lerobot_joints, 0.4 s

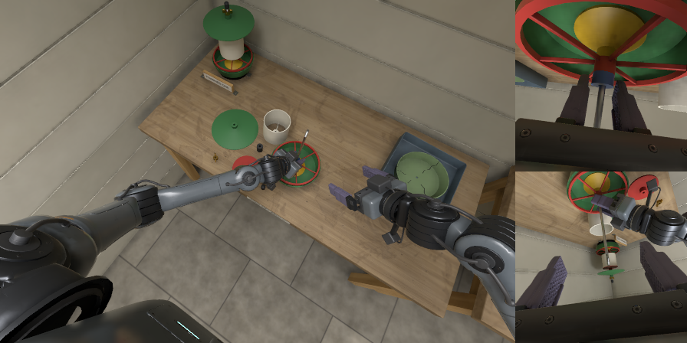R joints 52 48 -60 115 -53 -18 76, 497 -66 342, 36 61 -71, -87 50 0, 94. L joints 18 21 -46 80 1 -38 38, 594 100 105, 72 -19 -67, 26 97 0, 31. Torso joints 537. Base. Camera 207 30 904, 31 20 -93, 54 -84 0
{"right_j1.pos": 52.3, "right_j2.pos": 47.8, "right_j3.pos": -60.3, "right_j4.pos": 115.4, "right_j5.pos": -53.1, "right_j6.pos": -17.5, "right_j7.pos": 76.2, "right_grip.pos": 100, "left_j1.pos": 17.8, "left_j2.pos": 20.5, "left_j3.pos": -46.5, "left_j4.pos": 80.2, "left_j5.pos": 1.4, "left_j6.pos": -37.5, "left_j7.pos": 37.6, "left_grip.pos": 33, "t1.pos": 537.2, "forward.pos": 0.0, "left.pos": 0.0, "turn_left.pos": 0.0}

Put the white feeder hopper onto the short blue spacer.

{"right_j1.pos": 52.2, "right_j2.pos": 47.7, "right_j3.pos": -60.3, "right_j4.pos": 115.4, "right_j5.pos": -53.0, "right_j6.pos": -17.6, "right_j7.pos": 76.2, "right_grip.pos": 100, "left_j1.pos": 16.7, "left_j2.pos": 22.7, "left_j3.pos": -47.0, "left_j4.pos": 84.1, "left_j5.pos": 1.6, "left_j6.pos": -39.2, "left_j7.pos": 38.7, "left_grip.pos": 45, "t1.pos": 537.8, "forward.pos": 0.0, "left.pos": 0.1, "turn_left.pos": 0.0}
